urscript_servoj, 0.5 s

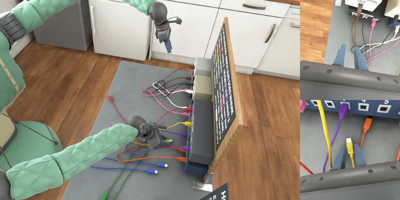R joints 95 32 -106 91 -117 41 -134, 971 -30 19, 60 33 -73, 48 -88 0, 22. L joints 118 56 -112 95 90 -72 42, 887 415 214, 39 2 -92, 6 -100 0, 22. Torso joints 452. Camera 968 -635 902, -10 68 -72, 97 23 8
servoj([1.6510, 0.5507, -1.8419, 1.5818, -2.0378, 0.7195, -2.3386]) # right
rq_move(204) # right
servoj([2.0595, 0.9794, -1.9615, 1.6588, 1.5672, -1.2528, 0.7287]) # left
rq_move(204) # left
set_torso([0.452])

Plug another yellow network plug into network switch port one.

servoj([1.6495, 0.5497, -1.8428, 1.5807, -2.0395, 0.7193, -2.3380]) # right
rq_move(255) # right
servoj([2.0586, 0.9786, -1.9615, 1.6570, 1.5678, -1.2523, 0.7276]) # left
